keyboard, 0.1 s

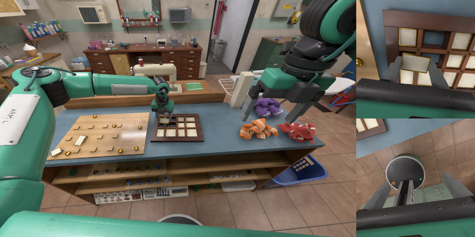R 238 216 232, 0 100 0, 100 0 -6, 110. L -80 476 491, 0 100 -1, 100 0 -10, 56. Base. Camera 531, 0 69 72, 100 0 0

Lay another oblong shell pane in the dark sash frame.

L> d10 f2 s1 q1 x4
